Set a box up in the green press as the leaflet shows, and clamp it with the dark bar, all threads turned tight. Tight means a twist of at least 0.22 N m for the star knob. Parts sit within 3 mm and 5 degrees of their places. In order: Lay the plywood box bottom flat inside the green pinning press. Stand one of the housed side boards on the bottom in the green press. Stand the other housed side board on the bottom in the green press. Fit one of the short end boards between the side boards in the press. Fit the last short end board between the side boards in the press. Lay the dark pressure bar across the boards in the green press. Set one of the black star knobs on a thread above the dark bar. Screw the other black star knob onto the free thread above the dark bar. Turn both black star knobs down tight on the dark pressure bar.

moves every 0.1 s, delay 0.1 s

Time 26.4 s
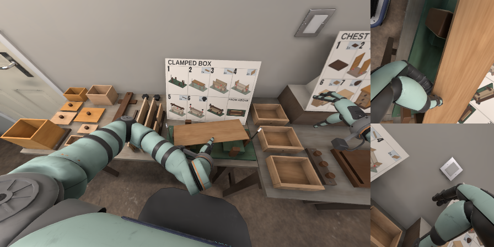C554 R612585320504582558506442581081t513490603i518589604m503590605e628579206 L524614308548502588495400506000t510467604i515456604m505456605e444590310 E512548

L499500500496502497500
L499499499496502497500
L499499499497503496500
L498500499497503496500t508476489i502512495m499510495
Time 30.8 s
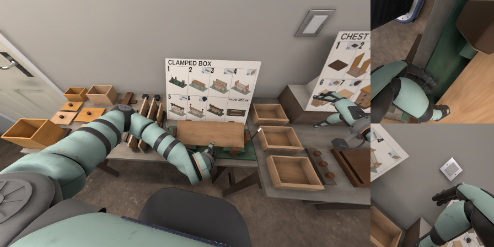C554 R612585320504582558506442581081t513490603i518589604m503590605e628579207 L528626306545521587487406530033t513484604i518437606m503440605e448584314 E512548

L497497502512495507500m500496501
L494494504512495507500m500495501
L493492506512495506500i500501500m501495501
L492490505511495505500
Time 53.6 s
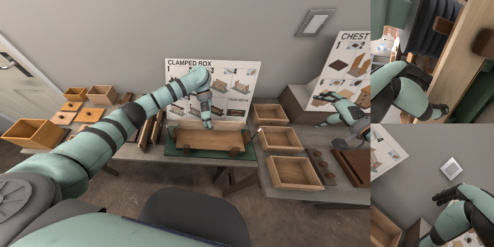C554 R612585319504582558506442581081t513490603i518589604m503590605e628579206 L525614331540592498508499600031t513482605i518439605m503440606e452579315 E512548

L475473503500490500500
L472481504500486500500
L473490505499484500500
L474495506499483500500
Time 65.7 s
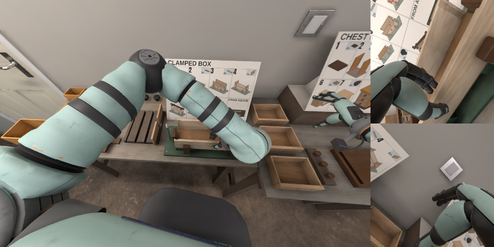C554 R611585320504582558506442581081t513490603i518589604m503590605e628579206 L525609308462593501488496401029t513481605i518440605m504440605e476539314 E512548

L476476517499514498500e457502517
L466485521499516498500
L463490522498517498500
L463490521499517499500
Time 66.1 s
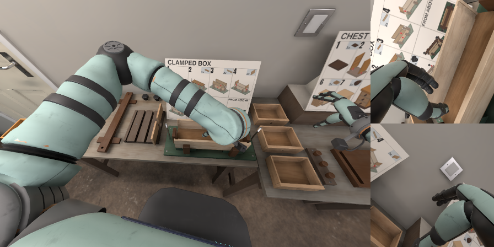C555 R611585320504582558506442581081t513490603i518589604m503590605e628579206 L514602316466594507465494407029t513481605i518440605m504440605e453542321 E512548

L463490521499517499500
L464490520499517499500e434524495
L464491519499517498500e435522488
L464492518498517498500
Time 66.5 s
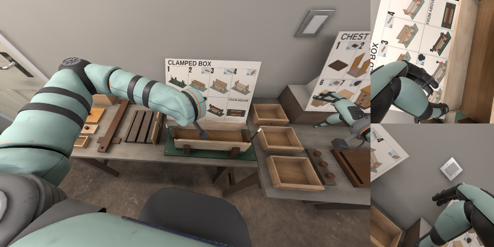C554 R612585320504582558506442581081t513490603i518589604m503590605e628579206 L499598326471595514442494419029t513481605i518440605m504440605e424551320 E512548

L465494516499517499500
L468495514499517498500
L470495511499518498500
L471496508499518498500
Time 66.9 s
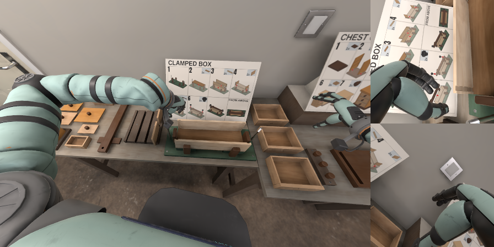C554 R612585320504582558506442581081t513490603i518589604m503590605e628579206 L487596332478596517424494435029t513481605i518440605m504440605e407553312 E512548

L472499504499517499500
L474501501499517499500
L477502497498518498500
L479504494498518498500
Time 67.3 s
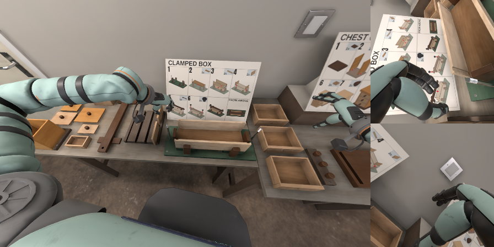C554 R612585320504582558506442581081t513490603i518589604m503590605e629579206 L475596334485597521410495457029t513481605i518440605m504440605e390551300 E512548

L482507490499517498500
L484509486499517498500
L485509484499518498500
L485510484498517498500
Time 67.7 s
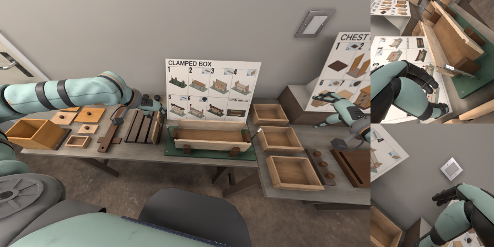C554 R612585320504582558506442581081t513490603i518589604m503590605e629579206 L468600329494597522401498483029t513481605i518440605m504440605e382548290 E512548

L486516486498516499500
L488521489499514499500
L492521495499509499500
L496517499500504500500
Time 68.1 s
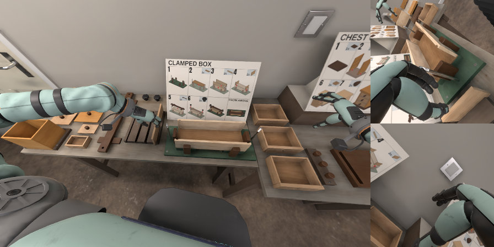C554 R612585320504582557506442581081t513490603i518589604m503590605e629579207 L462609325501598521400500506029t513481605i518440605m504440605e377549284 E512548

L499509500500502500500
hold
hold
hold
hold
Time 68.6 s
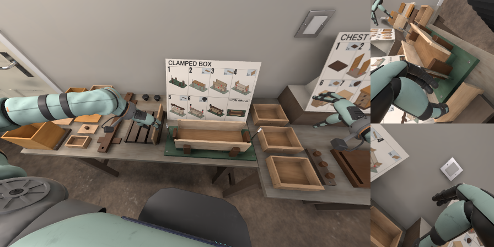C554 R612585320504582557506442581081t513490603i518589604m503590605e629579206 L462612325502598520400500508029t513481605i518440605m504440605e378550284 E512548

L500507501t500496500i500502500m500503500
L500515503t500493500i500505500m500505500
L500519504m500505500
L500519504t500494500i500505500m500505500
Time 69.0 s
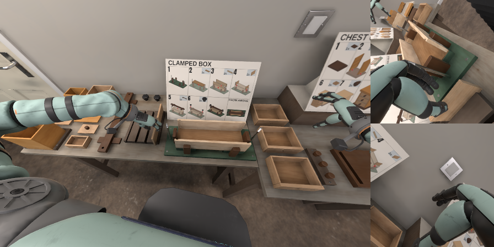C554 R612585320504582557506442582081t513490603i518589604m503590605e629579206 L462616326502598520400500508022t513477605i518443605m504443605e378553285 E512548

L500517504501499500500t500495500i500505500m500505500
L501514502t500495500i500505500m500505500
L500508501t500494500i500505500m500505500
Lt500494500i500505500m500505500
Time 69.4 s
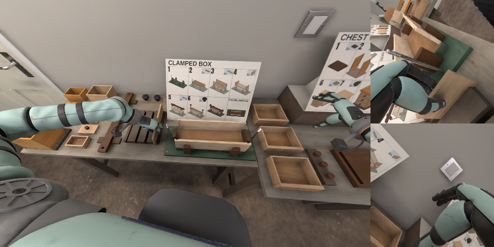C554 R612585320504582557506442581081t513490603i518589604m503590605e629579206 L463624328502598521400500507009t513471605i518449605m504450605e380559286 E512548

Lt500494500i500505500m500505500
Lt500498499i500503500m500501500
Lt500493497i500503498m500502498
L500499499t501488495i499505497m500503497
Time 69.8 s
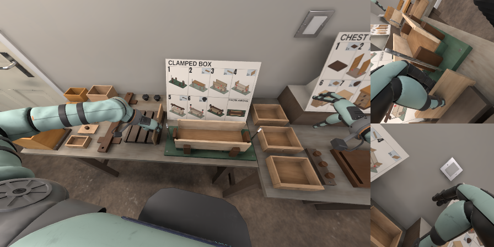C554 R612585320504582558506442581081t513490603i518589604m503590605e629579206 L463624328501598521400500507006t513470606i518451606m503451606e379559286 E512548

L500497499t501484495i499507497m500504498
L500489499t501486495
L500478499m500505498
L500465499i500508497
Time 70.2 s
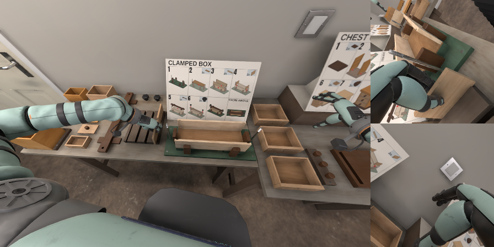C554 R612585320504582557506442581081t513490603i518589604m503590605e629579206 L463620328501598521400500507004t513467605i517451605m503450606e379557286 E512548

L501456499499501500500i500509497
L503451498
L507450497500500499500
L514451497500500498500
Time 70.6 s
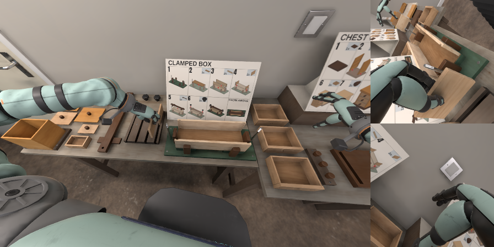C554 R612585320504582557506442581081t513490603i518589604m503590605e629579206 L464602327502598521400500508004t513468605i518451605m503451605e378548285 E512548

L521454496499500497500
L531465495499500497500
L540476493500500497500
L546487493500500496500
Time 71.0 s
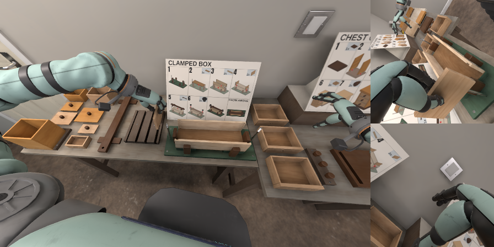C554 R612585320504582557506442581081t513490603i518589604m503590605e629579207 L478584325505598520400504507004t513468605i518451605m503451605e385545294 E512548

L549496492500500496500
L550502492500500496500
L549505492500500496500
L549507492500500496500
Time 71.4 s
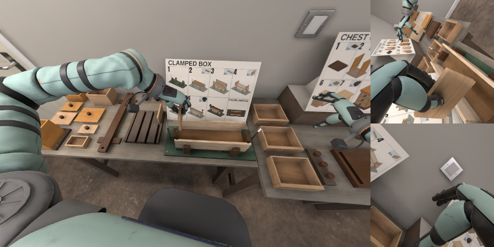C554 R612585320504582557506442582081t513490603i518589604m503590605e628579206 L497584322510598519401508507004t513468605i518451605m503451605e396549305 E512548

L549508492501500496500
L549509493501500496500
L549508493500500496500
L548507493500500496500
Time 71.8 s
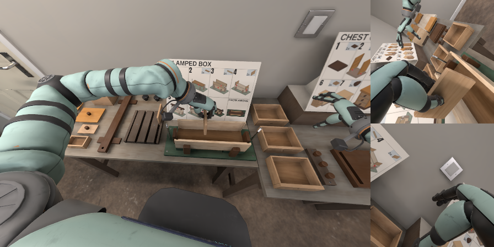C554 R612585320504582557506442582081t513490603i518589604m503590605e628579206 L519588319514597519401513507004t513468605i518451605m503451605e415556316 E512548

L548507493500500495500
L549506494500500495500
L549505496501500496500
L546503497501500496500
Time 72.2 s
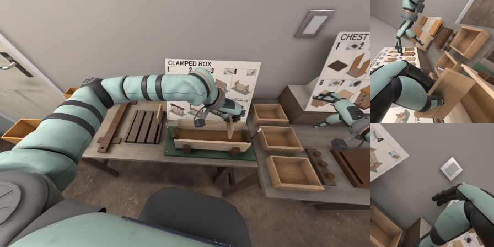C554 R612585320504582557506442582081t513490603i518589604m503590605e628579206 L544591317519596519402518507004t513468605i518451605m503451605e441563321 E512548

L542502499500500496500
L528506500
L514510500
L504507500
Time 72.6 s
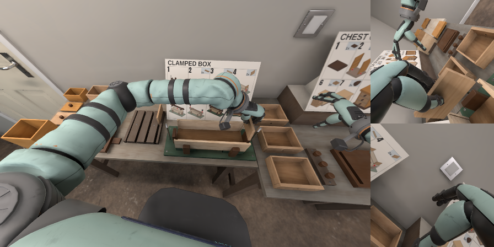C554 R612585320504582557506442582081t513490603i518589604m503590605e628579206 L557594317522596518402521507004t513468605i518451605m503451605e451565320 E512548

hold
hold
hold
L499500499501500498500
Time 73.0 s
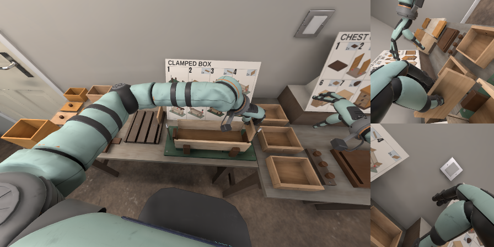C554 R612585320504582558506442581081t513490603i518589604m503590605e628579206 L558595317523596519403522507004t513468605i518451605m503451605e453566320 E512548

L498501499502501497500
L496502499502501496500
L496502498502501496500
L497502498501501497500
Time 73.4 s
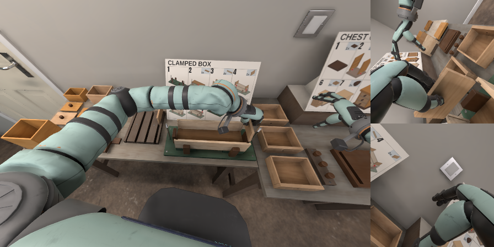C554 R612585320504582557506442581081t513490603i518589604m503590605e628579206 L557596316528594521404526509004t513468605i518451605m503451605e450570319 E512548

L497502498501501497500
L498502499
L499501499
L499501499
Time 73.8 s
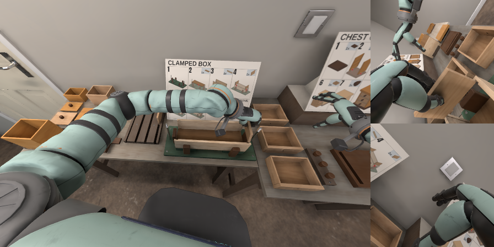C554 R612585320504582557506442581081t513490603i518589604m503590605e628579206 L557598316530593521405529510004t513468605i518451605m503451605e449572318 E512548

hold
L498500499
L498500498500501500500
hold
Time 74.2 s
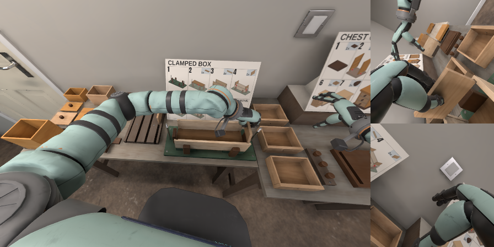C554 R612585320504582557506442581081t513490603i518589604m503590605e628579206 L557599316530593521405529511004t513468605i518451605m503451605e449573318 E512548

L499499499499501500500
L499499500498501500500
L498499500497500500500
L498499500498499500500t502488496
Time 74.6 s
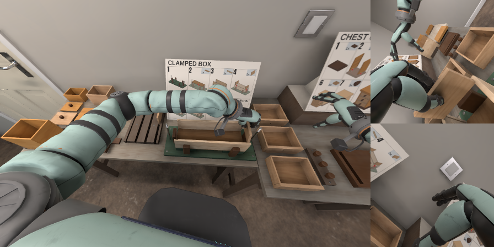C554 R612585320504582558506442581081t513490603i518589604m503590605e628579206 L557599316530593519405529511004t513468605i518451605m503451605e449572318 E512548

hold
L498498500500499500500
L498499500
L500499500500499502500
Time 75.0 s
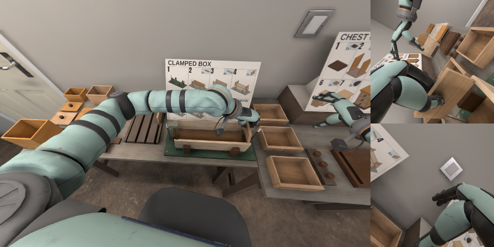C554 R612585320504582558506442581081t513490603i518589604m503590605e628579206 L557599317530594518405529509004t513468605i518451605m503451605e449572318 E512548

L501499500500500504500
L503499499500500506500
L504500498501500507500
L504500498501500508500
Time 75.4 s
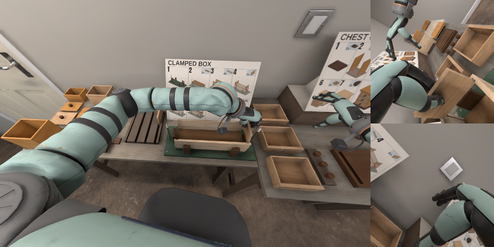C554 R612585320504582557506442581081t513490603i518589604m503590605e628579206 L558599317523596518403522509004t513468605i518452605m503451605e451570319 E512548

L503499499500500507500
L501499499500500504500
hold
hold
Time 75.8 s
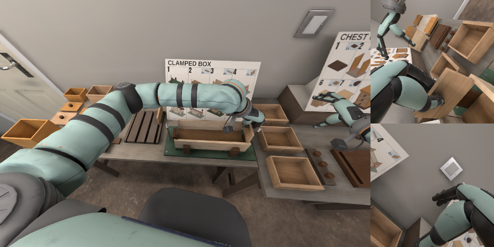C554 R612585320504582557506442581081t513490603i518589604m503590605e628579206 L559600317515597519401514509004t513468605i518452605m503451605e456565319 E512548

hold
L500499499501500501500
L500501499501500503500
L501502499500499504500
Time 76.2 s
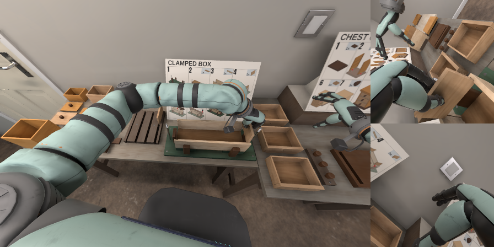C554 R612585320504582558506442581081t513490603i518589604m503590605e628579206 L559600317514597519401512509004t513468605i518452605m503451605e457565319 E512548

L501504499500499503500
L500508499501500503500
L500513499501500503500
L500515499
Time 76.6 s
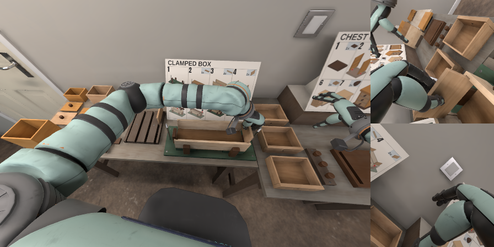C554 R612585320504582557506442581081t513490603i518589604m503590605e628579206 L560605317508598520401506509004t513468605i518452605m503451605e460565319 E512548

L499515499
L499515499
L499514499500499500500
L499511499
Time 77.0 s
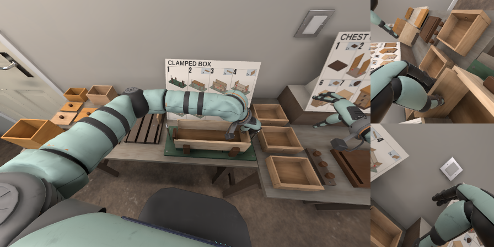C554 R612585320504582557506442581081t513490603i518589604m503590605e628579206 L560612317507598520401506509004t513468605i518452605m503451605e460568318 E512548

L499508499
L499503499
hold
hold
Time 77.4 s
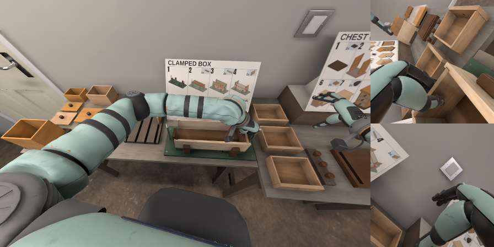C554 R612585320504582558506442581081t513490603i518589604m503590605e628579206 L560615316507598520400506508006t513470605i518451605m503451605e460571317 E512548

Lt500494498i499504498m501503499
Lt500501500i500501500m500501500
Li500499500m500499500
Lt500501500i500498500m499498500
Lt500502500i500497500m500497500
Lt500502500i500497500m500497500
Lt500509500i500492500m500492500
Lt500510500i500492500m500492500
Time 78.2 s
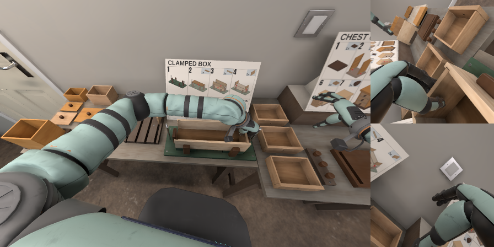C554 R612585320504582557506442581081t513490603i518589604m503590605e628579206 L560615316507598520400506508012t513472605i518448605m503447605e460571317 E512548

hold
L499499499i500495500
Lm501495500
hold
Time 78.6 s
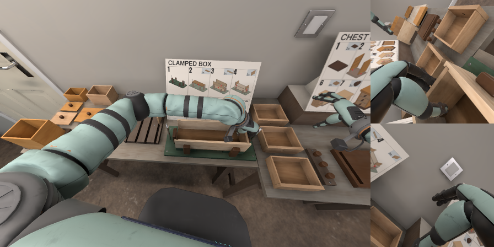C554 R612585320504582558506442581081t513490603i518589604m503590605e628579206 L560615317507598520400506508027t513481605i518440605m503442605e460571317 E512548

Lm501495500
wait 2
Lm500494501
L501493498
L501483498i499499501
L501469498i500501500
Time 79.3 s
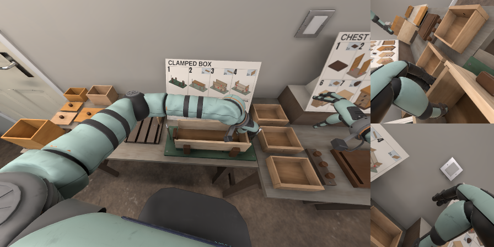C554 R612585320504582557506442582081t513490603i518589604m503590605e628579206 L560614317507598520400506507028t513481605i518439605m504441605e460571317 E512548

L500457497m500495500
L489460502500501501500m500498500
L471475511m500503500
L458490518
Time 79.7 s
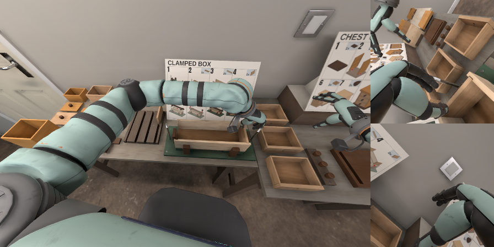C554 R611585320504582558506442581081t513490603i518589604m503590605e628579206 L556598318507598520400505508030t513481605i518440605m503436605e454560321 E512548

L452500521
L450505521500500501500
L451506520
L452505519
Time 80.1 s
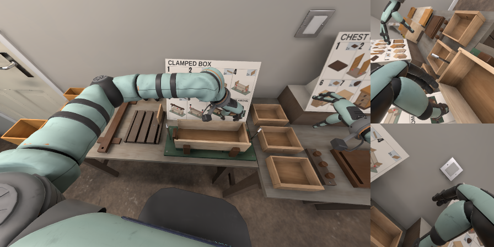C554 R612585320504582557506442582081t513490603i518589604m503590605e628579206 L536599327507598520400505508029t513481605i518440605m504440606e435561321 E512548

L451505518500500501500
L449505517500500502500
L448505517
L448505516
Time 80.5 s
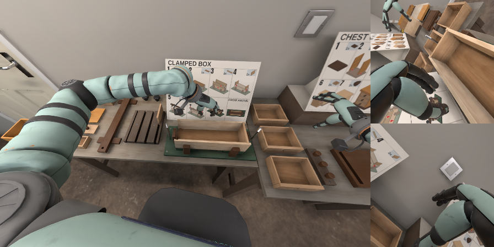C554 R612585320504582558506442581081t513490603i518589604m503590605e628579206 L515601335505598521400504508029t513481605i518440605m504440606e415561316 E512548

L449504514500500501500
L448503512500500502500
L448503511
L448502510500500502500
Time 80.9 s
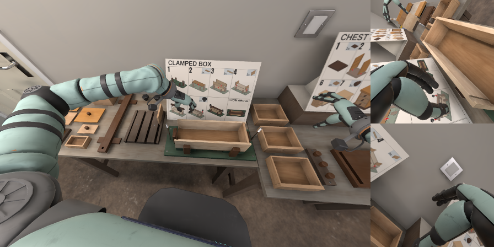C554 R612585320504582558506442581081t513490603i518589604m503590605e628579206 L493603342504598521400503508029t513481605i518440605m504440606e399559307 E512548

L448502509
L450505509500499502500
L455511510
L467515508
